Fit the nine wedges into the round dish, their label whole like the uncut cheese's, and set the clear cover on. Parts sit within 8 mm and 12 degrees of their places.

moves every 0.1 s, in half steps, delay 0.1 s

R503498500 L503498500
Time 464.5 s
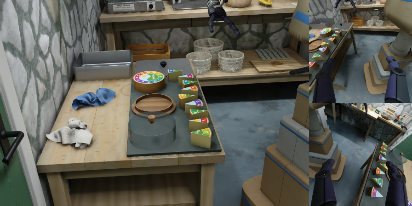C528 R576608616520555419412474461126t500426646i500574647e614562698 L630613510476551582597504526126t500575646i500426647e700583437

B502502499
B506506498
B513512496
R501496494 B520518494
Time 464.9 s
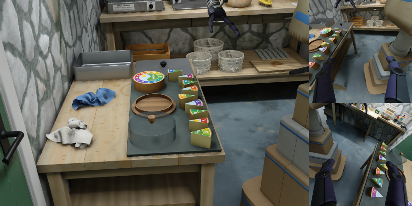C528 R575608614519555419411474462126t500426646i500574647e613562695 L629613508476552582597504525126t500575646i500426647e698583434

B527525492
B532530490
B538535488
B542538487
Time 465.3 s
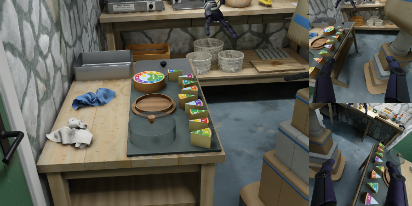C528 R568608601517555419410474464126t500426646i500574647e608562682 L619613494479551583597504522126t500575646i500426647e686583419

B546542485
B548544485
B551547484
B551547484
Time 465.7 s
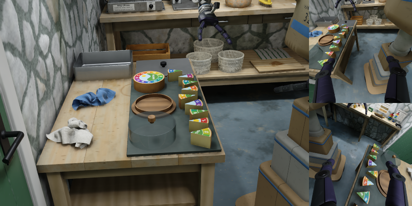C528 R558608582514555418409474468126t500426646i500574647e601562661 L604613473482551584598504518126t500575646i500426647e668583395

B552547484
B551546485
B548544485
B546543485
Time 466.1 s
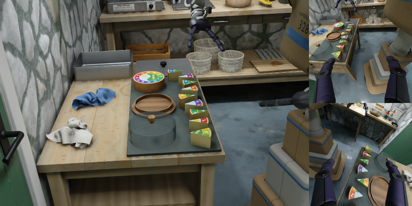C528 R545608563510555417407474472126t500426646i500574647e593562640 L587613452486551585599504514126t500575646i500426647e647583371

B541538487
B537534489
B531529490
B526524492
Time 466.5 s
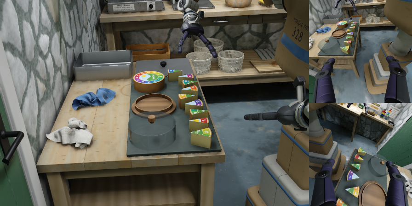C528 R536608549507556417407475475126t500426646i500574647e586562625 L573613436489551585599504510126t500575646i500426647e631583354

B519518494
B512510496
hold
hold
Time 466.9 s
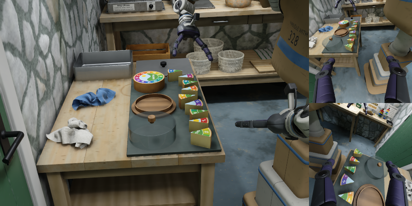C528 R532607544506556417406474476126t500426646i500574647e583561619 L568613431490551585600504509126t500575646i500426647e625582347

hold
hold
hold
hold
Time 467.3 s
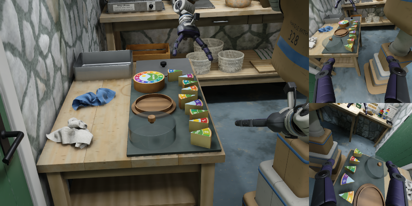C528 R532608544506555417406474476126t500426646i500574647e583562619 L568613432490551585599504509126t500575646i500426647e625583348

hold
hold
R505500479t500505500i500494500
R506502461t500512500i500488500
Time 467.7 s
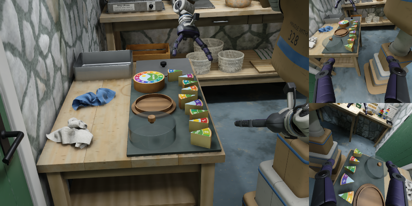C528 R532608543506555417406474476126t500427646i500572647e583562619 L568613432490551585599504509126t500575646i500426647e625583348

R506500467t500511500i500489500
Rt500509499i500490499
R503496498t500507500i500490500
Rt500506500i500489500
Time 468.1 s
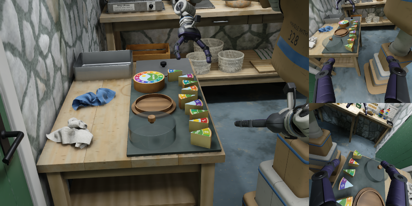C528 R533608539506555417406475476099t500441646i500557647e582563618 L568613431490551585599504509126t500575646i500426647e625583348

Rt500506500i500488500
R502498496t500507500i500489500
R502502486498496501500t500507500i500489500
R502506469497490500500t500508500i500488500
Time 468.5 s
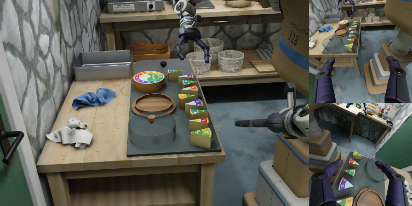C528 R533608538506555417406474476080t500448646i500545647e582563618 L568613431490551585599504509126t500575646i500426647e625583348

R503510449497484500500t500508500i500488500e450518475
R504514430497478502500t500508500i500495500e440518464
R510518414498470504500t500508500i500496500e425516450
R516520402502464506500t500511500e413514434
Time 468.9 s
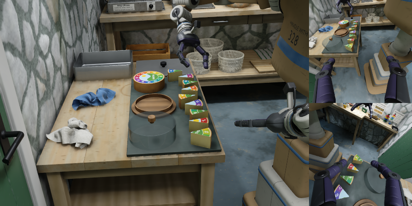C528 R534612525519553418412473462058t500460646i500534647e570567611 L568613431490551585599504509126t500575646i500426647e625583348

R522520393507460510500t500503499i500491498e404506418
R528522391512456513500t500501500i500499500e404490404
R533524398519450516500t500505499i500494499e408472386
R535526408524448520500t500501500i500503500e415456374
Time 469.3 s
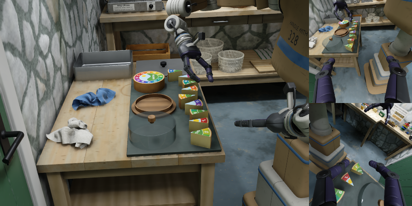C528 R539617504539561431430471434047t500465646i500529646e551565592 L568613431490551585599504509126t500575646i500426647e625583348

R532528425529448526500t500502500i500503500e431446370
R522528445532450531500e449436367
R512526465534452534500e464428371
R499522478536458536500e482426375
